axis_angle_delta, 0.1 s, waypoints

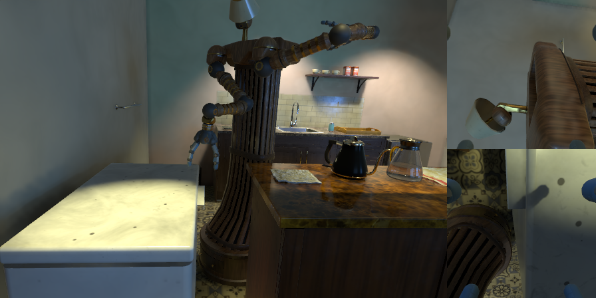R 542 259 1027, 9 -6 -99, 16 -99 7, 174, tips 0 -97 179, 97 0 179, 0 97 179, -97 0 179. L -395 374 1819, 19 -98 2, -77 -16 -62, 195, tips 0 110 179, 110 0 179, 0 -110 179, -110 0 179. Camera 1346 1368 1398, -64 -74 -21, -76 64 4

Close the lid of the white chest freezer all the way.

right position: 0.0 0.0 0.1; rotation: -0.60 -0.71 -0.35 0.6; gripper: 17.5; thumb: 0.0 0.0 -0.1; index: 0.0 0.0 0.0; middle: 0.0 0.0 0.0; ring: 0.0 0.0 0.0
left position: 0.0 -0.1 0.0
